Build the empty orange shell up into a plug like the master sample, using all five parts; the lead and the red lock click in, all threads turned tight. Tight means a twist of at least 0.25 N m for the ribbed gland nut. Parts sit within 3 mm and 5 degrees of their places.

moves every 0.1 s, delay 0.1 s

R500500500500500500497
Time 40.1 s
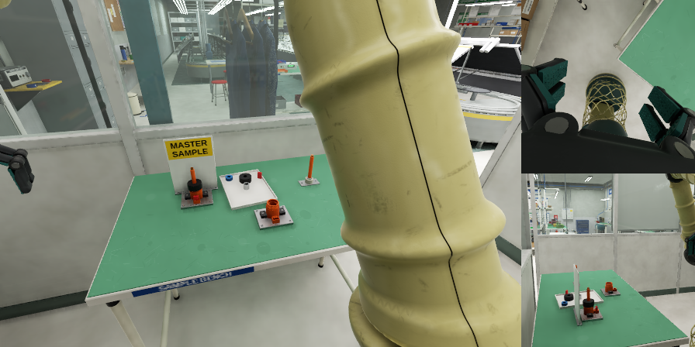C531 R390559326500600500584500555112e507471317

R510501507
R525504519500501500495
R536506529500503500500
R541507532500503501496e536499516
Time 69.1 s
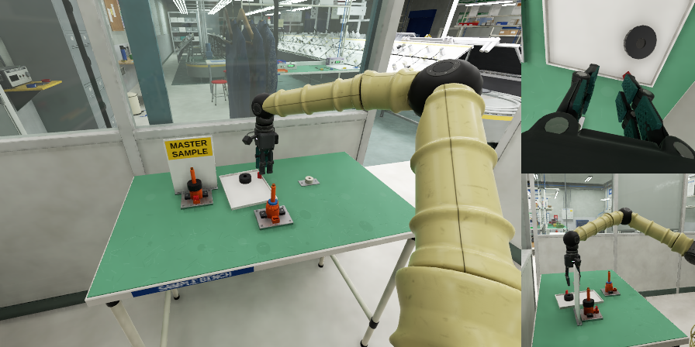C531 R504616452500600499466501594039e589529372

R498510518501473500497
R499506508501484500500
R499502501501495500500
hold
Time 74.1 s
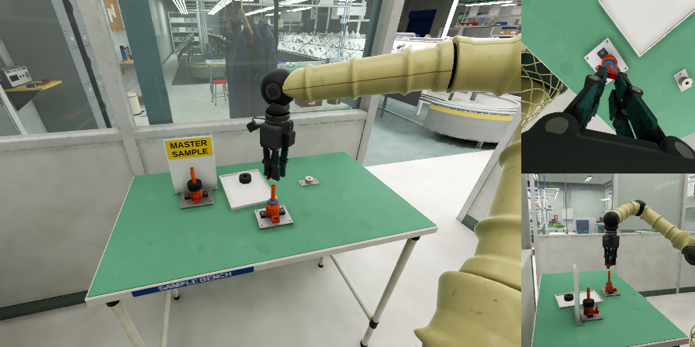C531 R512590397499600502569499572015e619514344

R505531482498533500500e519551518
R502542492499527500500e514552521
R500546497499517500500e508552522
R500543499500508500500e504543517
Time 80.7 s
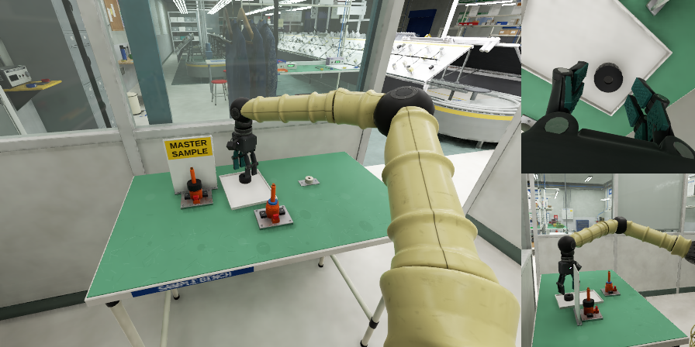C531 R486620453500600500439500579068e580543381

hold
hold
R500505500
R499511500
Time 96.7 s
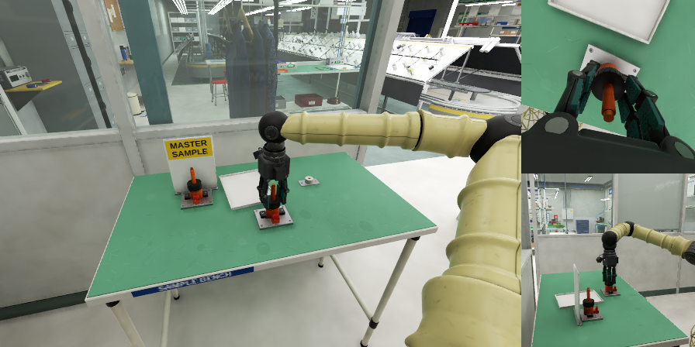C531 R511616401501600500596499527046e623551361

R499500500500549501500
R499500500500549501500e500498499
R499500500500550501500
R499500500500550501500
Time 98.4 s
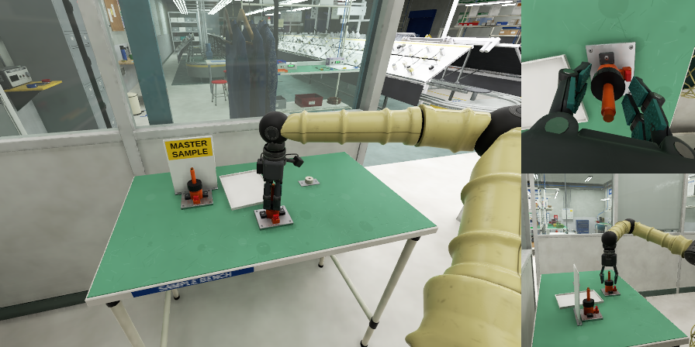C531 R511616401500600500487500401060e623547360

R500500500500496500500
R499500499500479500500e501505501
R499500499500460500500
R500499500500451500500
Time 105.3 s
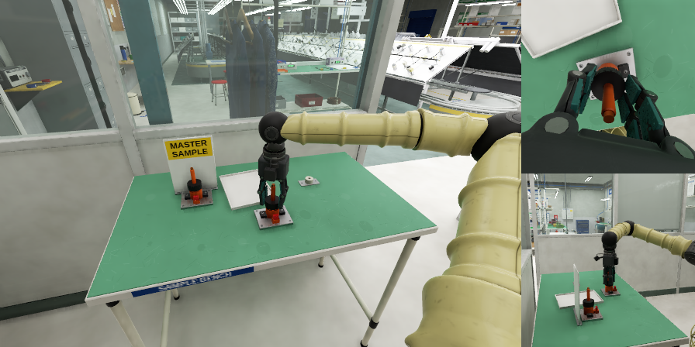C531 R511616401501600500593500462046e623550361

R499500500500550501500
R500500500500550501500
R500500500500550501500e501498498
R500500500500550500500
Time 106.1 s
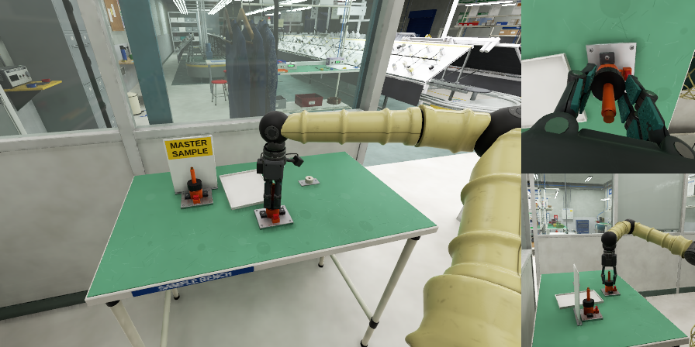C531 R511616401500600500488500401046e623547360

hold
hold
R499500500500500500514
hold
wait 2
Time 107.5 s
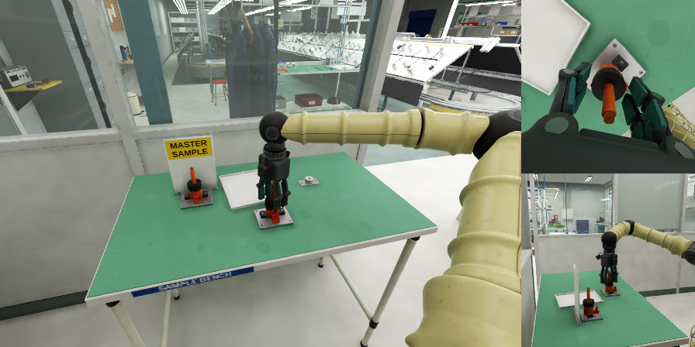C531 R511616401500600500571500430060e623550360

R500500500500449500500e501505501
R500499499501463500500
R499499500501484500500
R499499500500497500500
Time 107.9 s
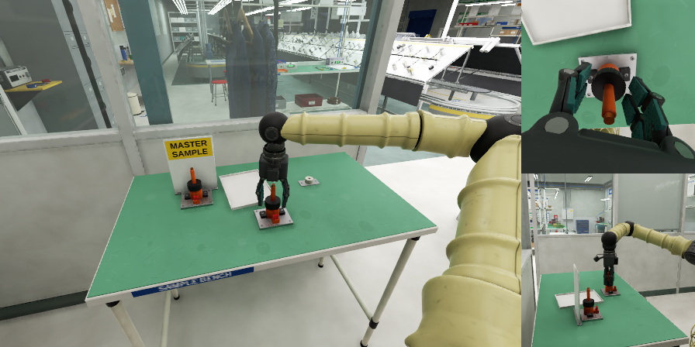C531 R511616401500600500600500492060e624551361

R500500499500500500473
R500500499500500500500
hold
hold
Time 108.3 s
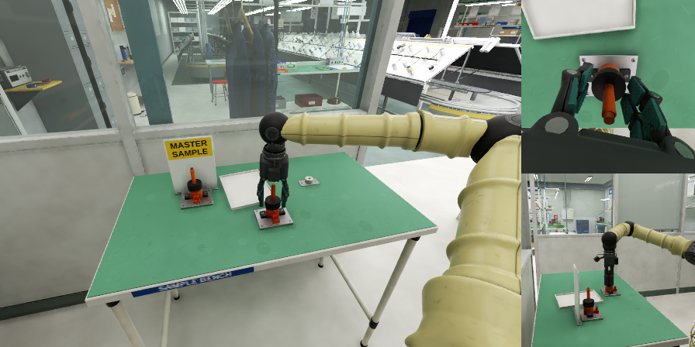C531 R511616401500600500600500495047e624551361

hold
R499500500500513500500
R499500500500533500500
R499500500500545500500e501498499
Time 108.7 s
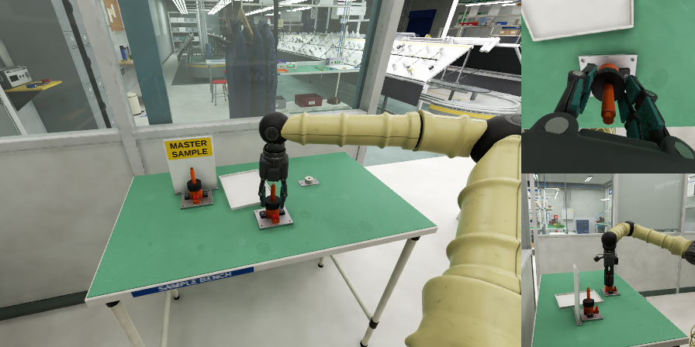C531 R511616401500600500599500487045e624551361

R499500500500548500500
R499500499500544500500
R499500500500537500500
R499500500500532500500e500500500
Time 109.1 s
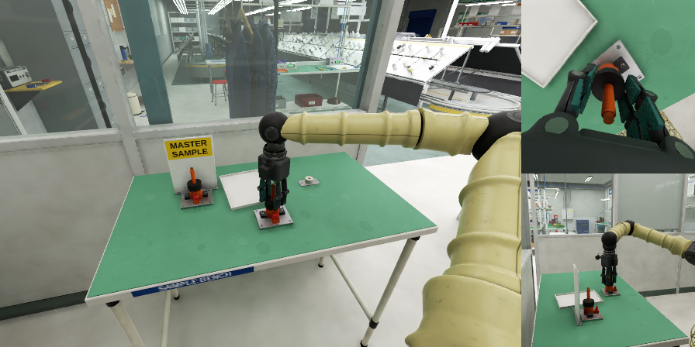C531 R511616401500600500569500428045e623549360

R499500500500531500500
R499500500500530501500
R499500500500531501500
R499500500500500500500
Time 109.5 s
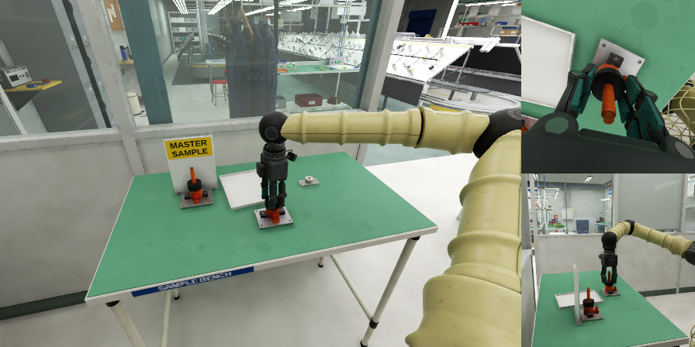C531 R511616401500600500530500405046e623548360

hold
hold
hold
hold
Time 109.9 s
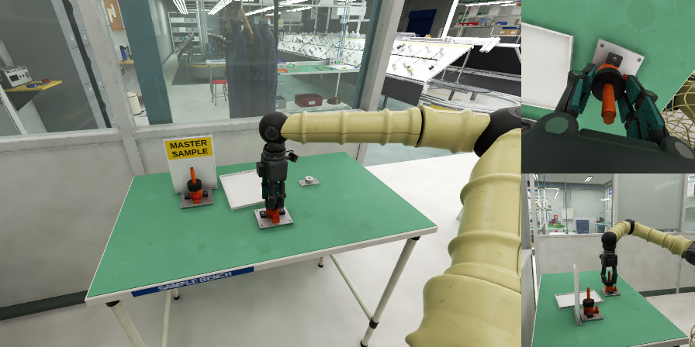C531 R511616401500600500529500404045e623547360

hold
hold
R500499499500499500519
hold
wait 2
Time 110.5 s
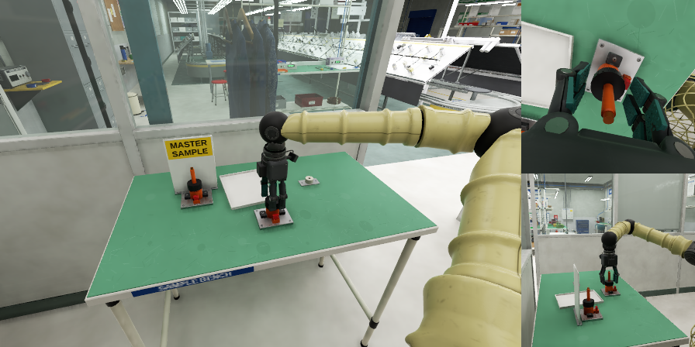C531 R511616401500600500530500404064e623548360

R499498500501500500505
R499487500
R500473499500500500506e500496498
R500461499e501493497
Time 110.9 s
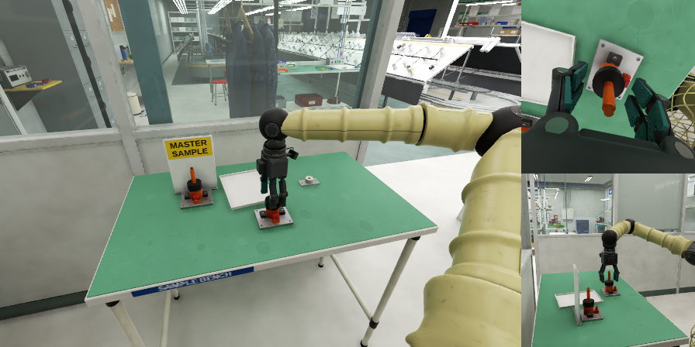C531 R511612401500600501530501405072e623547359

R500455499500500500506e499488496
R499450499e497485496
R499451499500500500504
R499456500
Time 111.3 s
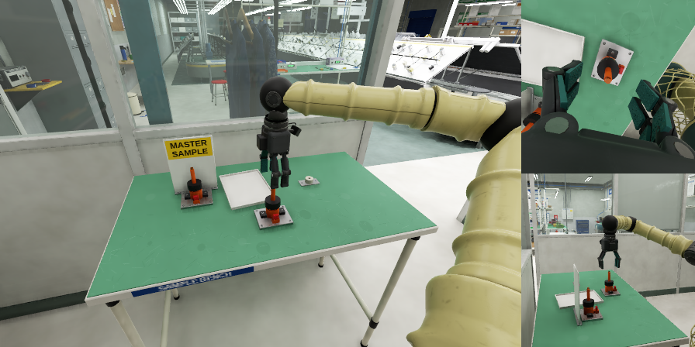C531 R511592401499600501530501404084e623543358

R500465499
R500480499
hold
hold
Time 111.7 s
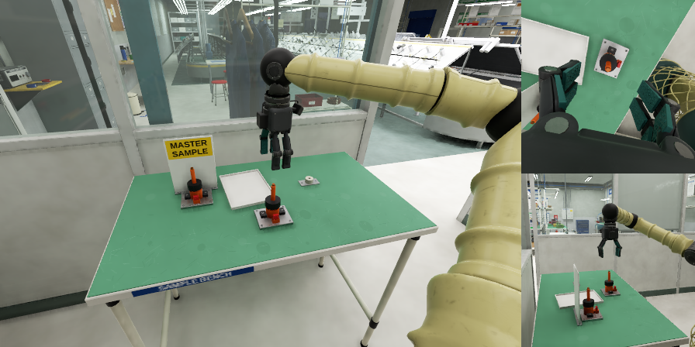C531 R511580400499600501530501405085e622537356

hold
hold
hold
hold
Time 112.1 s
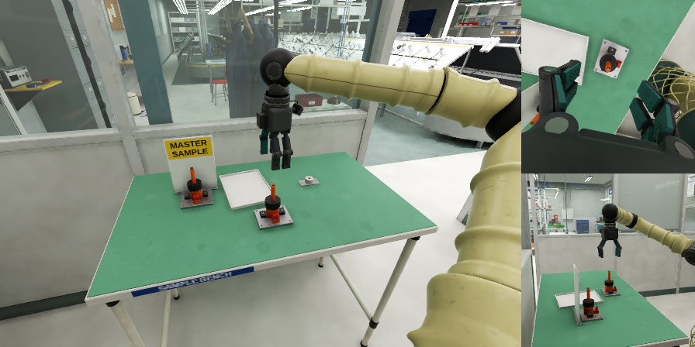C531 R511580400500600501530501404085e622537356

hold
hold
hold
hold
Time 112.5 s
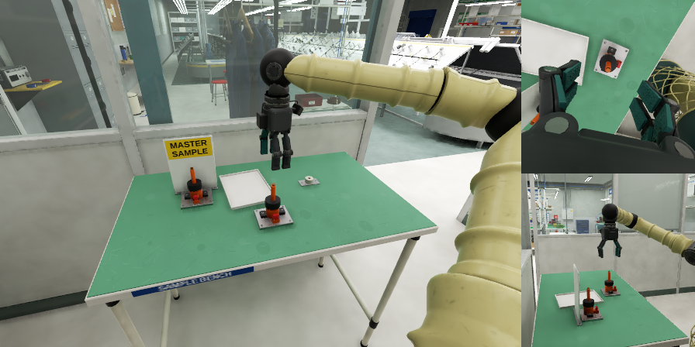C531 R511580400500600501530501404085e622537356

done
